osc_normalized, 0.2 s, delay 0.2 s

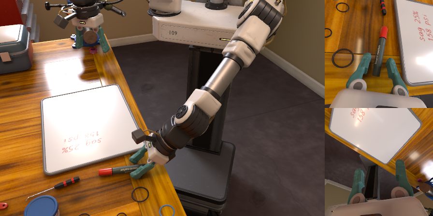R 439 -271 222, 0 0 -100, 0 -100 0, 72. L 651 -56 16, 33 -63 -71, -89 -46 0, 35. Camera 1058 158 556, -75 -26 -61, -33 95 0

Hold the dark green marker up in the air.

[0.000, 0.000, 0.000, 0.000, 0.000, 0.000, -1.00, 0.000, 0.000, 0.000, 0.000, 0.000, 0.000, 0.64]
